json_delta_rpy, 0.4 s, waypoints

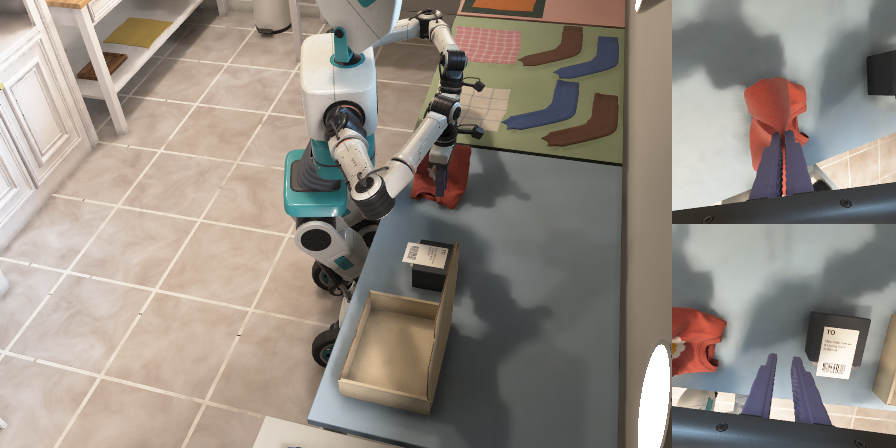R 300 -329 217, 0 0 -100, -34 -94 0, 20. L 350 -56 150, -13 -37 -92, -29 -87 39, 5. Base. Camera 64 -1725 1452, -3 72 -69, 100 -2 -7

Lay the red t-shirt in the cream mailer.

{"right": {"position": {"x": -0.1, "y": 0.0, "z": 0.0}, "rotation": {"roll": -0.1, "pitch": 0.0, "yaw": 0.0}}, "left": {"position": {"x": 28.1, "y": 83.7, "z": -91.1}, "rotation": {"roll": -6.7, "pitch": 2.1, "yaw": -0.2}, "grip": 0.05}}
